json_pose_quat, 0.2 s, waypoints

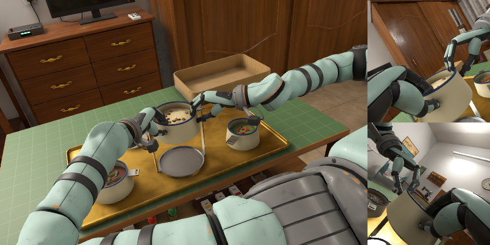R 517 105 177, 38 50 -78, 61 49 62, 2, tips 12 34 104, 17 50 104, 4 49 105. L 525 200 180, 18 -58 -80, -69 50 -52, 2, tips 13 -31 104, 18 -46 105, 4 -46 105. Camera -50 408 600, 75 -35 -56, -48 -87 -11
{"right": {"position": [0.517, 0.105, 0.177], "rotation": [0.078, 0.385, 0.861, 0.323], "gripper": 0.002, "thumb": [0.012, 0.034, 0.104], "index": [0.017, 0.050, 0.104], "middle": [0.004, 0.049, 0.105]}, "left": {"position": [0.525, 0.200, 0.180], "rotation": [0.036, 0.385, -0.866, 0.317], "gripper": 0.002, "thumb": [0.013, -0.031, 0.104], "index": [0.018, -0.046, 0.105], "middle": [0.004, -0.046, 0.105]}}

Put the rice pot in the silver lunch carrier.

{"right": {"position": [0.517, 0.105, 0.144], "rotation": [0.086, 0.383, 0.859, 0.328], "gripper": 0.000, "thumb": [0.016, 0.046, 0.099], "index": [0.017, 0.043, 0.102], "middle": [0.004, 0.042, 0.101]}, "left": {"position": [0.526, 0.200, 0.147], "rotation": [0.026, 0.385, -0.864, 0.324], "gripper": 0.000, "thumb": [0.015, -0.046, 0.098], "index": [0.017, -0.037, 0.101], "middle": [0.004, -0.039, 0.102]}}
